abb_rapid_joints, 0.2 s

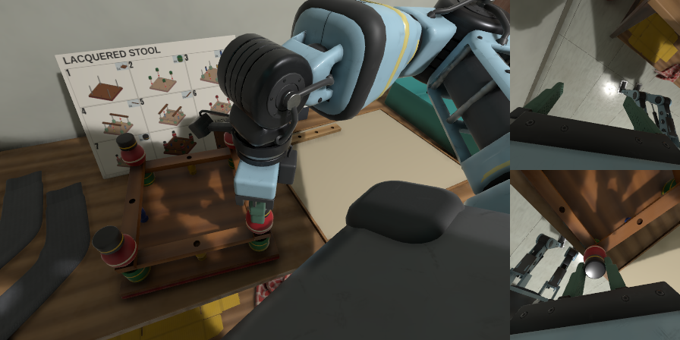R joints 133 52 -90 136 -77 91 43, 352 -192 156, 0 0 -100, 66 -75 0, 35. L joints -16 72 69 118 88 -115 12, 303 547 157, 0 0 -100, 0 -100 0, 110. Torso joints 368. Base. Head -39 47. Camera 189 -50 469, 53 -43 -73, -63 -78 0
T_ROB_R: MoveAbsJ [133.0,51.8,-90.3,136.2,-77.0,91.1,42.9], vmax, fine, tool0;
T_ROB_R: g_MoveTo 34.7;
T_ROB_L: MoveAbsJ [-15.9,71.8,68.6,118.1,88.4,-114.6,12.2], vmax, fine, tool0;
T_ROB_L: g_MoveTo 110.0;
Set_torso [368.2];
Set_base [0.0,0.0,0.0];
Set_head [-38.9,46.9];

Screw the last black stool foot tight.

T_ROB_R: MoveAbsJ [134.5,51.7,-91.6,136.0,-76.6,90.3,70.7], vmax, fine, tool0;
T_ROB_R: g_MoveTo 0.0;
T_ROB_L: MoveAbsJ [-15.9,71.9,68.6,118.0,88.4,-114.6,12.2], vmax, fine, tool0;
Set_base [-0.1,-0.1,0.0];
